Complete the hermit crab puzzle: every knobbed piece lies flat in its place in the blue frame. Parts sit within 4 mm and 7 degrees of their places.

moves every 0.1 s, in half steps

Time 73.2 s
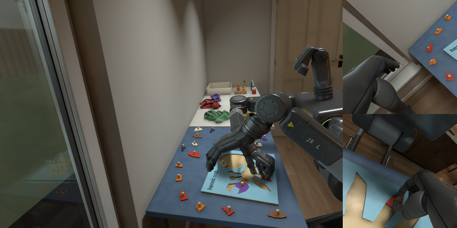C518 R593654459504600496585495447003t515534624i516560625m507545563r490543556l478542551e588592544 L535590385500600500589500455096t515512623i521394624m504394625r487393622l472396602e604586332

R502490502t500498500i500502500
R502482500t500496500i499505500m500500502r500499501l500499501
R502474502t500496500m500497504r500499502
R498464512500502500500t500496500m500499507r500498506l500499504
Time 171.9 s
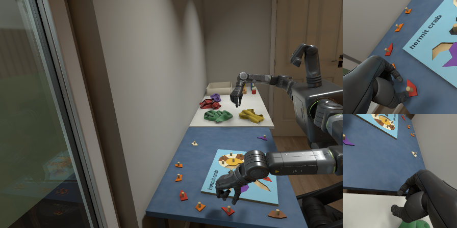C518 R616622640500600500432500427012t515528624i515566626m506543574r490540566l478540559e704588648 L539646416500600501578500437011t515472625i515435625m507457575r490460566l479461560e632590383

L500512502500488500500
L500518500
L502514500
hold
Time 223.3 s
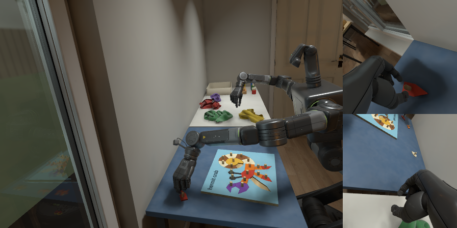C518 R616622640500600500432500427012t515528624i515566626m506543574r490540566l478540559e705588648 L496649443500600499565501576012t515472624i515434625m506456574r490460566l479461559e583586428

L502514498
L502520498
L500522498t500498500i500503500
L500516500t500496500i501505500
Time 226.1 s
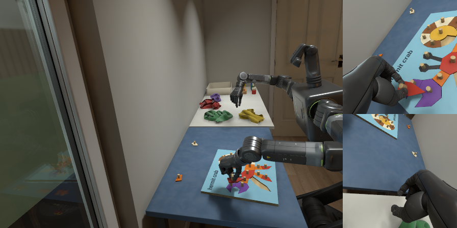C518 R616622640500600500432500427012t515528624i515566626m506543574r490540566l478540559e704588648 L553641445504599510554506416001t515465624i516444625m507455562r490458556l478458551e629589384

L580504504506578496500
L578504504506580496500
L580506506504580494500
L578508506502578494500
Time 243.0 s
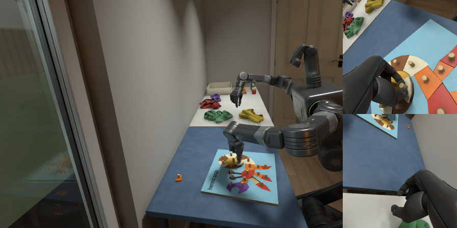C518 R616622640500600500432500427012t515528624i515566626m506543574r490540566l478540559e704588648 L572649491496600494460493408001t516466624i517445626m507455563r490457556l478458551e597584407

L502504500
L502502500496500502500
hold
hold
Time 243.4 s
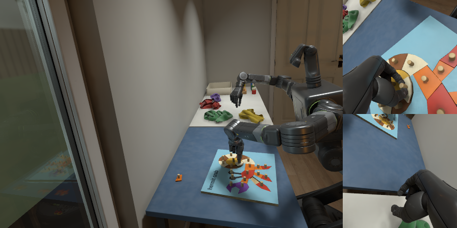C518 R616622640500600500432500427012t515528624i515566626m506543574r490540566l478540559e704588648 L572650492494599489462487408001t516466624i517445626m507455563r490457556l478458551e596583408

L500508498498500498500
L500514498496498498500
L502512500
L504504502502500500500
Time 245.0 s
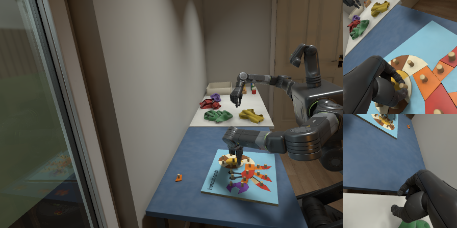C518 R616622640500600500432500427012t515528624i515566626m506543574r490540566l478540559e704588648 L572652491502600503462503408001t515466624i517445626m507455563r490457556l478458551e598587405

L500484500492500498500
L498488502484500494500
L498494504482500492500
L498500504486500494500
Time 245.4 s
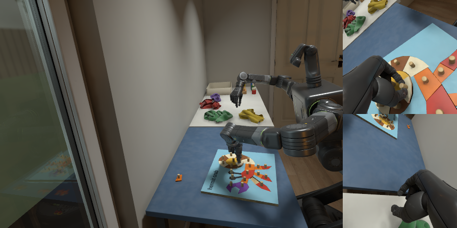C518 R616622640500600500432500427012t515528624i515566626m506543574r490540566l478540559e704588648 L572650491506600494462496408001t515466624i517445626m507455563r490457556l478458551e595585408

L500502502492500496500
L502502498
hold
hold
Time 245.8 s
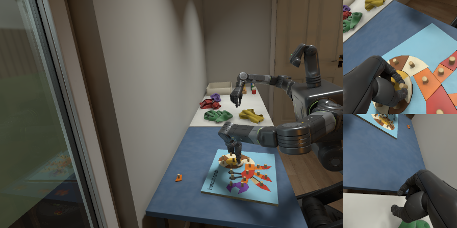C518 R616622640500600500432500427012t515528624i515566626m506543574r490540566l478540559e705588648 L572650491508599490462494408001t515466624i517445626m507455563r490457556l478458551e594584410

hold
hold
L500500500t503486496
hold
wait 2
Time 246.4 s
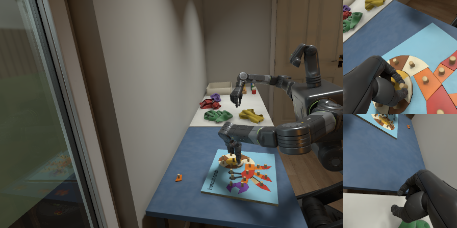C518 R616622640500600500432500427012t515528624i515566626m506543574r490540566l478540559e704588648 L572650492508599490462494408001t516466624i517445626m507455563r490457556l478458551e594585410

L502506500498500502500
L502512502
L500510502498498502500
L500504502502498502500
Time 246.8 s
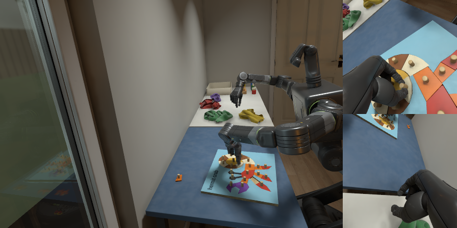C518 R616622640500600500432500427012t515528624i515566626m506543574r490540566l478540559e704588648 L572652492507599489462492408001t516466624i517445626m507455563r490457556l478458551e593585411

L502502498510500506500
L504502492516500508500
L506504490520500510500
L504504492520500510500
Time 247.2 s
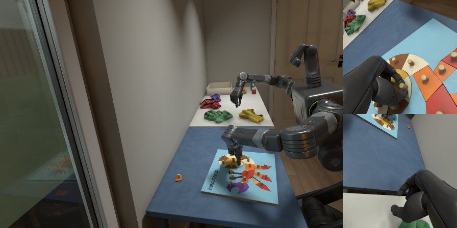C518 R616622640500600500432500427012t515528624i515566626m506543574r490540566l478540559e705588648 L572653492501600499463499407001t516466624i517445626m507455563r490457556l478458551e597587406

L502502494512500506500
hold
L502500498502500500500
hold
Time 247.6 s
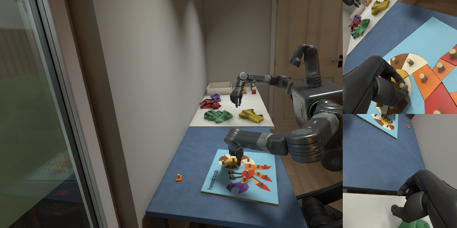C518 R616622640500600500432500427012t515528624i515566626m506543574r490540566l478540559e704588648 L572654491499600504463504407001t516466624i517445626m507455563r490457556l478458551e599588404

hold
Lt502490497i501511496
L502502498t500497499i500504499
Lt500501500i500499500
Lt500501500
L500498498t500502500i500498500
L500492498t501503500i500498500
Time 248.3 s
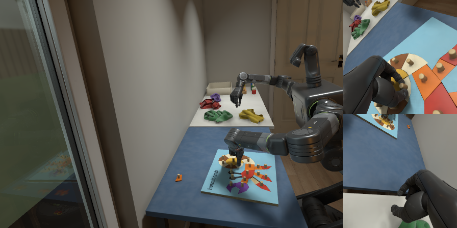C518 R616622640500600500432500427012t515528624i515566626m506543574r490540566l478540559e704588648 L572654491499600504463504407005t515468624i517442626m507455563r490457556l478458551e599589404

L502484500t501506500i500493499m500500502r500501501l500501501e500488500
L502474498t500505500i499492499m500499504r500501502l500500503
L500462490500498500500t499502500m500501506r500502506l500501504
L497456476500494500500m500501503r500501504l501503504
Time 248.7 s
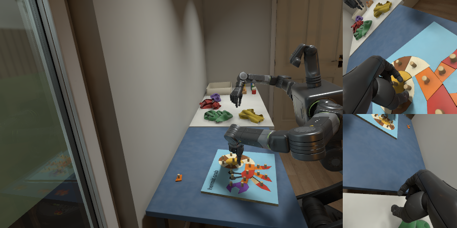C518 R616622640500600500432500427012t515528624i515566626m506543574r490540566l478540559e704588648 L572648490499600505464504407013t515473624i516435625m507455568r490459560l478459555e600586403

L491462454498486500500m500502505r500501506l501502504
L485472432498478500500r500501505l501501504
L480470412498474500500m500501504r500501503l501500502
L478464402498470498500r500500502l500500502
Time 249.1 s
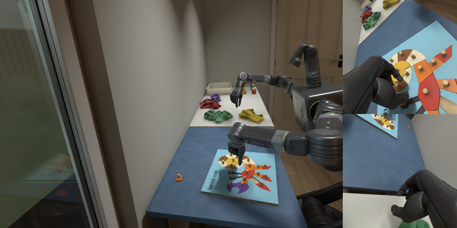C518 R616622640500600500432500427012t515528624i515566626m506543574r490540566l478540559e704588648 L568641475498600503480503402012t515473624i516434625m507457573r490460565l479461559e610586395

L478452398498468498500m500499502l500500501
L478444398498468498500
L476442397496468498500
L476446399496470498500
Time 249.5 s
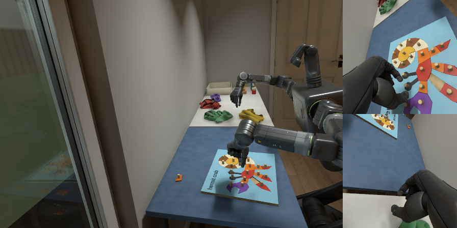C518 R616622640500600500432500427012t515528624i515566626m506543574r490540566l478540559e704588648 L563629453499600501504501400012t515473624i516434625m507456574r490460566l478461560e623587386

L480454412498474498500
L484464428498478498500
L487474448498484500500
L493484468498490500500
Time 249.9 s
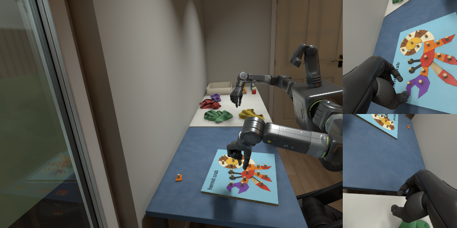C518 R616622640500600500432500427012t515528624i515566626m506543574r490540566l478540559e704588648 L559623439500600501518501402012t515473624i516434625m507456574r490460566l478461560e629588384

L498492486
hold
hold
L500500500500500500500
B500501500
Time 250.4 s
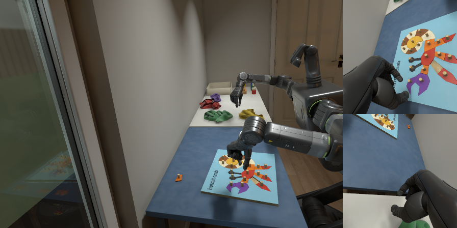C518 R616622640500600500432500427012t515528624i515566626m506543574r490540566l478540559e704588648 L559622437500600500519500402012t515473624i516434625m507456574r490460566l478461560e630588384

B501507500
B503519500
B505533500
B507545500
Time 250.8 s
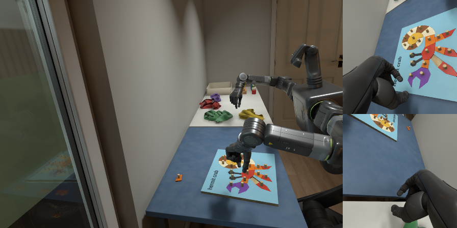C518 R612622631500600499432499427012t515528624i515566626m506543574r490540566l478540559e701588641 L555622429500600500519500402012t515473624i516434625m507456574r490460566l478461560e627588377

B508554500
B509560500
B509562499
B509561499
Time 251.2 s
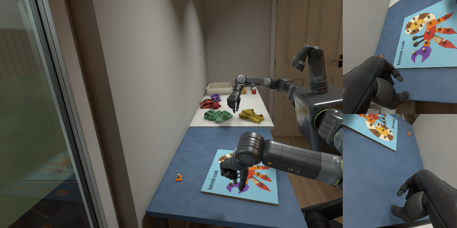C518 R601622607500600500432500427012t515528624i515566626m506543574r490540566l478540559e691588619 L544622405500600500519500402012t515473624i516434625m507456574r490460566l478461560e616588354

B508556500
B507548501
B506537500
B504525499
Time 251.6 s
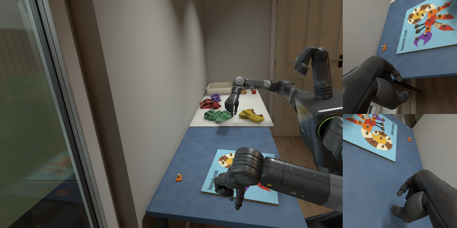C518 R593622588500600500432500427012t515528624i515566626m506543574r490540566l478540559e682588599 L536623386500600501519501402012t515473624i516434625m507456574r490460566l478461560e607588334

B501512500
hold
hold
hold
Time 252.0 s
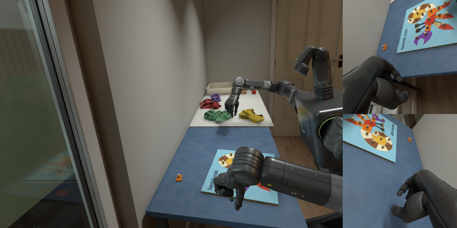C518 R593622588500600500432500427012t515528624i515566626m506543574r490540566l478540559e681588596 L536622386500600500519500402012t515473624i516434625m507456574r490460566l478461560e606588332

hold
hold
hold
hold
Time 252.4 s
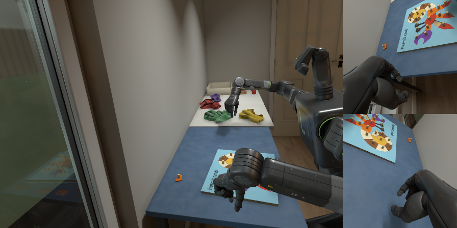C518 R593622587500600500432500427012t515528624i515566626m506543574r490540566l478540559e681588596 L536622385500600500519500402012t515473624i516434625m507456574r490460566l478461560e606588332

hold
R490500488
R477502474500502500500
R459506453500506500500
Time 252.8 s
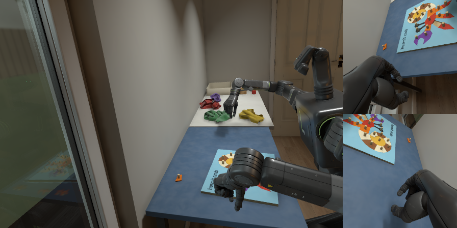C518 R589623584500600500431500428012t515528624i515566626m506543574r490540566l478540559e680587597 L536622386500600500519500402012t515473624i516434625m507456574r490460566l478461560e606588332

R443508437500508500500
R430512421500508500500
R420514410500508500500
R416514406500510502500e418480500
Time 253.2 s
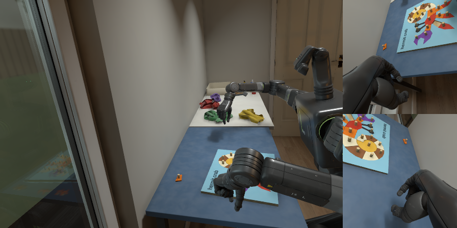C518 R573626567501600500427500432012t515528624i515566626m506543574r490540566l478540559e667585598 L536622385500600500519500402012t515473624i516434625m507456574r490460566l478461560e606588332

R418514406500510502500
R420514406500510502500
R418516406500510502500
R418516408500510502500
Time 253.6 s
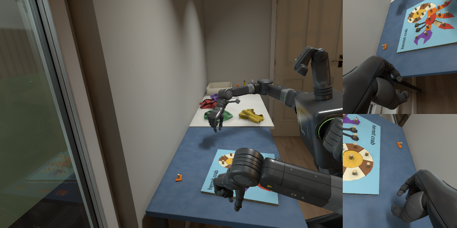C518 R555629547500600500422500437012t515528624i515566626m506543574r490540566l478540559e647581595 L536622385500600500519500402012t515473624i516434625m507456574r490460566l478461560e606588332

R418518408500510502500e395484462
R418520408500510502500e397484454
R418520408500510502500e399488446
R418522410500510500500e401496438
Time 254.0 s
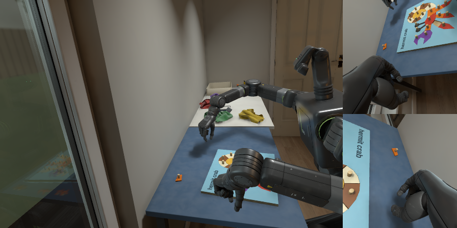C518 R537634527500600500418500443012t515528624i515566626m506543574r490540566l478540559e624578586 L536623385500600500519500402012t515473624i516434625m507456574r490460566l478461560e606588332

R416522408500512500500e403498428
R416524408500512502500e406502418
R418524410500510502500e414508412
R418526410500510502500e420516404
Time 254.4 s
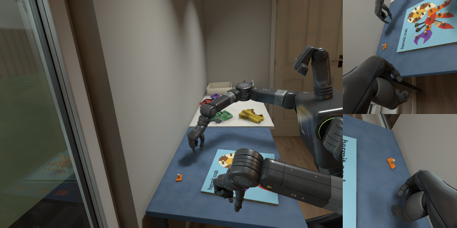C518 R519640506501600500414501449012t515528624i515566626m506543574r490540566l478540559e604579569 L536623385500600500519500402012t515473624i516434625m507456574r490460566l478461560e607588332

R418524410500510502500e424520394
R418522410500510502500e432526385
R418520412500510502500e441530375
R426512422502510502500
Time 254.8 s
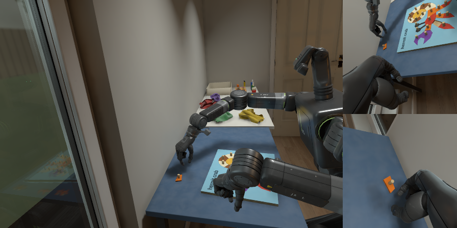C518 R501645487501600499411501455012t515528624i515566626m506543574r490540566l478540559e589584545 L536623385500600500519500402012t515473624i516434625m507456574r490460566l478461560e607588332

R437506437502508502500
R457502457500506504500e482534414
R475506475500504502500e491534438
R488512492e497530462
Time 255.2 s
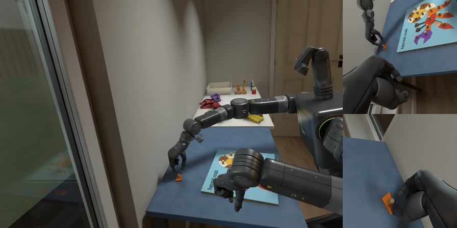C518 R493647478500600500409500459012t515528624i515566626m506543574r490540566l478540559e584591525 L536623385500600500519500402012t515473624i516434625m507456574r490460566l478461560e607588332

R496518498
R500512502
hold
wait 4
R504496502
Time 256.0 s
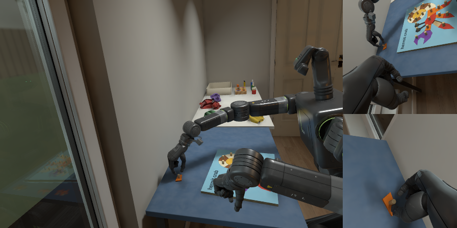C518 R492649478500600500409500459012t515528624i515566626m506543574r490540566l478540559e584594523 L536623385500600500519500402012t515473624i516434625m507456574r490460566l478461560e607588332

hold
hold
hold
R502506502
R502516502
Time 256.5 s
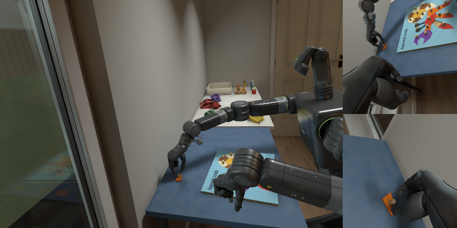C518 R492650478500600500409500459012t515528624i515566626m506543574r490540566l478540559e584594523 L536622385500600500519500402012t515473624i516434625m507456574r490460566l478461560e607588332

R504522502
R504522502t500503500i501495499
R504516502t500505500i501493500
R504508500
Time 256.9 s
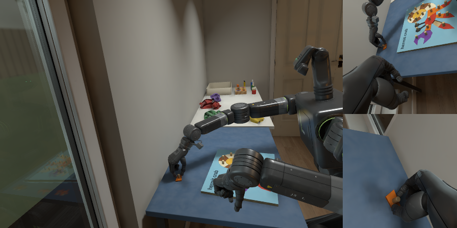C518 R492655478500600500409500459007t515531624i516562626m506543574r490540566l478540559e584597523 L536623385500600500519500402012t515473624i516434625m507456574r490460566l478461560e607588332

Rt500504500i500495500
Rt500504500i501493500
R502498502t500504500
Ri501495498
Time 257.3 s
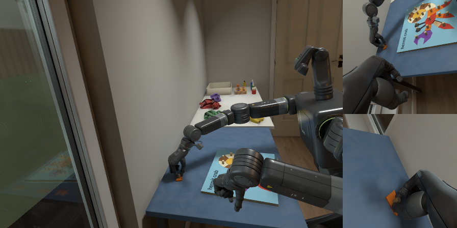C518 R492655478500600500409500459002t515533625i516557627m506543574r490540566l478540559e584597522 L536622385500600500519500402012t515473624i516434625m507456574r490460566l478461560e607588332

Rt501509497i501491496m500500498r500500498l501500499
Rt502514495i502487494m500500497r500500497l501500497
Rt501515494i502486494m500500497r500500497
R504488500t502515495i503485495m500500497r500500497l501500498
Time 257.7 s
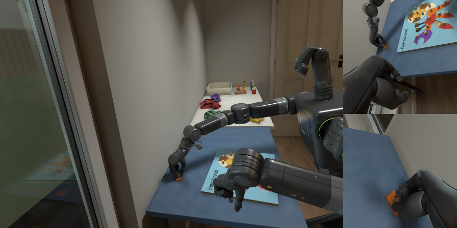C518 R492655478500600500409500459000t515535624i516556625m506543571r490540563l479540557e584597522 L536623385500600500519500402012t515473624i516434625m507456574r490460566l478461560e607588332

R504476500m500500497r500500497l500500498
R508462500m500500497r500500497l500500498
R518456498500498502500m500500497r500500497l500500498
R540454493500494502500
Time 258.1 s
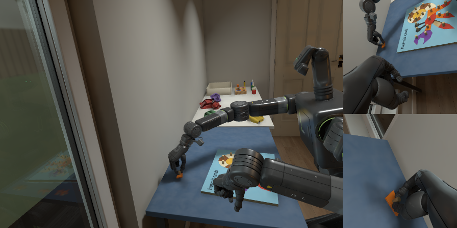C518 R494649477499600500409500458000t515535624i518556626m506543567r490540560l479540554e584594526 L536623385500600500519500402012t515473624i516434625m507456574r490460566l478461560e607588332

R568454487502490502500i501485494m500500497r500501497l500501498
R592464482502486504500e516456576
R611476476502484504500e522460574
R619488472502482504500m500501498r499501499l500501499e523470562
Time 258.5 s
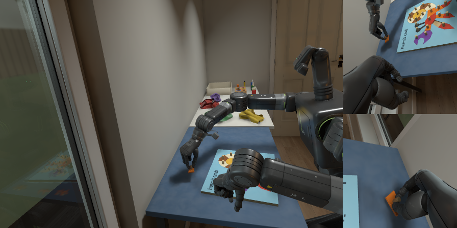C518 R511642474496600502414497450000t515535624i516556626m506543565r490541557l479541552e588585542 L536622385500600500519500402012t515473624i516434625m507456574r490460566l478461560e607588332

R619492472500482504500e521476550
R621494473500482504500
R623496473502480504500m500501499r500502499l500500499
R621500473502480506500
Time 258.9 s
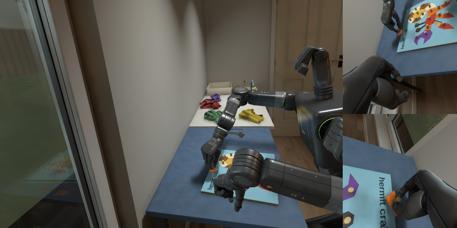C518 R536641467492600502421495439001t515535624i516556626m506545563r490542556l478542551e593581553 L536622385500600500519500402012t515473624i516434625m507456574r490460566l478461560e607588332

R619502472500482506500e510496518
R621504473500482504500e506498510
R621506473502480504500e502504504
R611508474500482504500e498510496
